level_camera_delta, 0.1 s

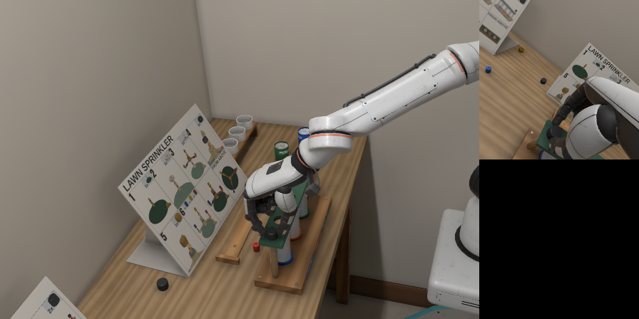R -9 864 958, 0 100 1, -95 0 30, 9, tips 16 44 177, 27 86 179, 10 63 99, -14 59 88, -31 57 79. Base. Camera 1046, -5 57 82, 100 9 0

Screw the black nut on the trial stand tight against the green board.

R500500500500500500491t509514496i497487496m500500499r500500500l500500500 B500500500
